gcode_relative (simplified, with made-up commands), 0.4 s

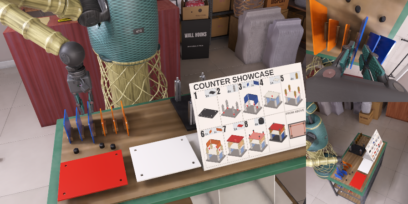R 573 -379 915, -2 0 -100, -16 -99 0, 25. Camera 1474 -425 1491, -78 29 -56, 39 92 -8

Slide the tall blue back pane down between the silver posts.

G91 G1 X2.0 Y0.0 Z-33.7 A-0.1 B-0.5 C0.0 S24.6
